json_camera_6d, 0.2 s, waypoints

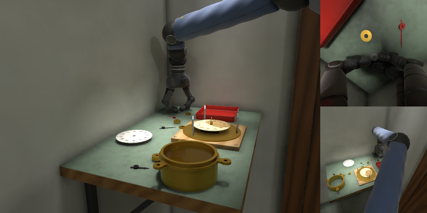R 82 23 1075, 3 97 23, -94 11 -32, 8, tips 0 -17 159, 15 18 160, -15 7 159. Base. Camera 279, -3 -97 -23
{"arm": {"position": [0.082, 0.023, 1.075], "rotation": [0.339, 0.208, -0.917, -0.940, 0.106, -0.324], "gripper": 0.008, "thumb": [0.000, -0.017, 0.159], "index": [0.015, 0.018, 0.160], "middle": [-0.015, 0.007, 0.159]}, "base": [0.000, 0.000, 0.000]}

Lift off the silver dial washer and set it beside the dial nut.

{"arm": {"position": [0.082, 0.021, 1.075], "rotation": [0.339, 0.208, -0.917, -0.940, 0.107, -0.323], "gripper": 0.016, "thumb": [0.000, -0.022, 0.159], "index": [0.015, 0.023, 0.160], "middle": [-0.015, 0.012, 0.159]}, "base": [0.000, 0.000, 0.000]}
